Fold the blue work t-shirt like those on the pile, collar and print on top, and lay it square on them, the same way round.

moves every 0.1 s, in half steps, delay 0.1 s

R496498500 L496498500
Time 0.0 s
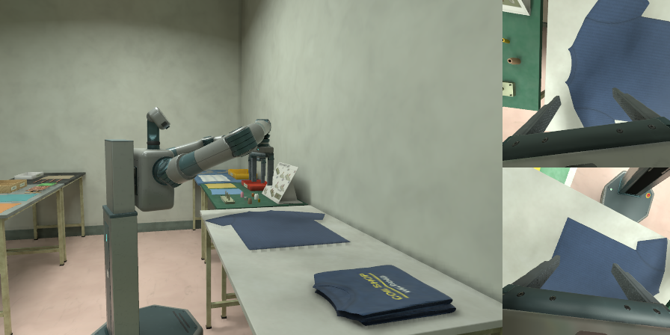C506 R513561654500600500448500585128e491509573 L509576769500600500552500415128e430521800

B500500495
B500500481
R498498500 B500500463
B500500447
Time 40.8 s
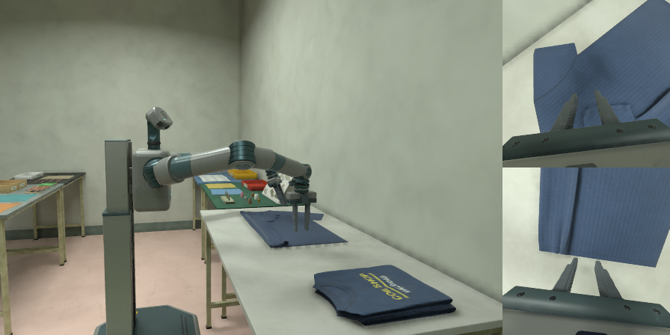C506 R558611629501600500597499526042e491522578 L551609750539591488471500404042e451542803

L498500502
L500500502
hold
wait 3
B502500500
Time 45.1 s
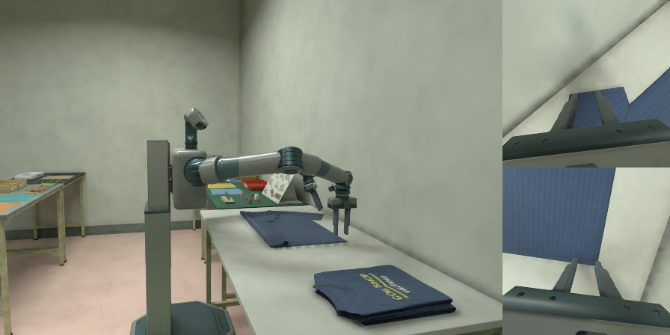C506 R608621644500600500597500526042e540529599 L609620767539591487470500405042e503551806

R502526502 L512532503
R500524502 L506526504
R498522502 L502522502
R498518500 L498518500
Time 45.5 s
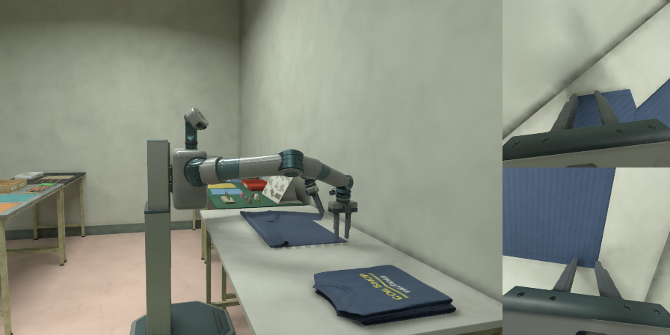C506 R609625645500600500597500526042e541531599 L611625768539591487470500405042e504554804

R498516500 L498514500
R498514500 L498512500
R498512502 L498508502
L498504502500500500497
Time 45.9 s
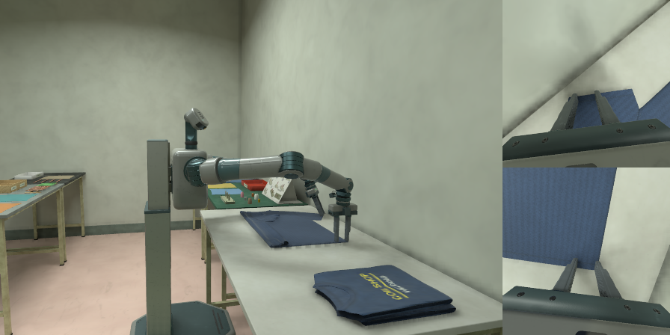C506 R609628645500600500597500526042e541533600 L611627768539591487470500405042e504555803

Le505500490
hold
L498502500
hold
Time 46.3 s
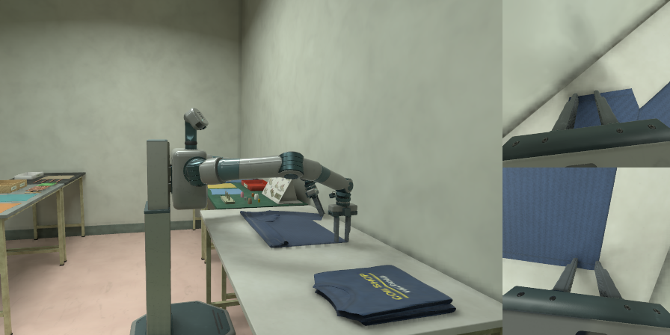C506 R609628645500600500597500526042e541533600 L611628768539591487470500405039e504555803

hold
L498502500500500500503
hold
L498502500500500500497
hold
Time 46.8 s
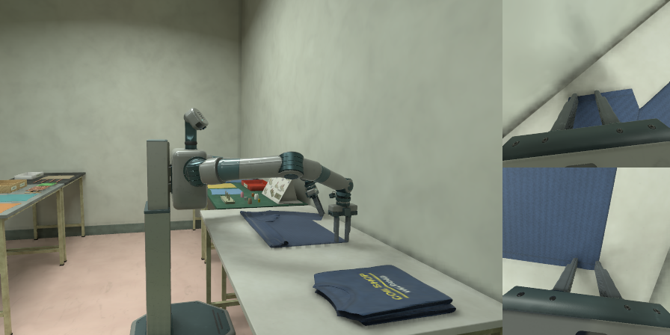C506 R609628645500600500597500526042e541533600 L611628768539591487470500405042e504555803

hold
R494504500500500500496 L496502500500500500497
R492504500500500500490 L496502500500500500490
L496502498500500500495
